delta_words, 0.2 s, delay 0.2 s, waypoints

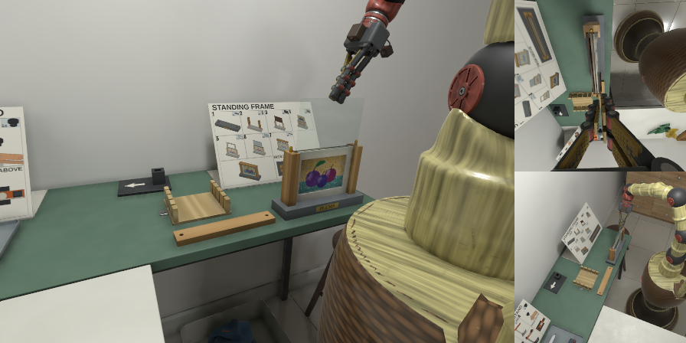R 208 53 745, -43 88 -21, 43 0 -90, 2. Base. Camera 1163, 1 35 94, 100 -3 0

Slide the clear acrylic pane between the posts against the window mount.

R down 31 away 2 tipaway 0 close 2 B501500500
